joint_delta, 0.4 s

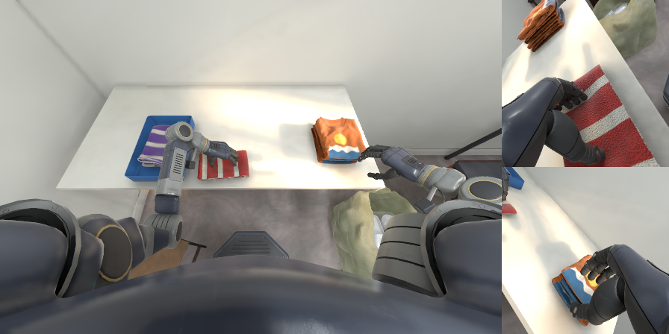R joints -55 -53 90 106 103 -64 -59, 358 -388 175, 32 19 -93, 81 46 38, 45, tips 15 17 124, 21 77 126, 4 76 125, -12 76 122, -28 79 109. L joints 22 21 -24 82 45 -93 -76, 449 117 27, 0 -1 -100, -12 99 -1, 80, tips 14 1 124, 21 -94 126, 4 -95 125, -12 -95 122, -27 -93 108. Torso joints 624. Base. Head 0 62. Camera 96 -1 666, 47 0 -88, 0 -100 0

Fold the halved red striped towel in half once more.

R500500500500500500501500t500500500i500500500m500499500r500500500l500499500 L507458513545466538567499t501500500i499500499m500500500l499497499 B500500500
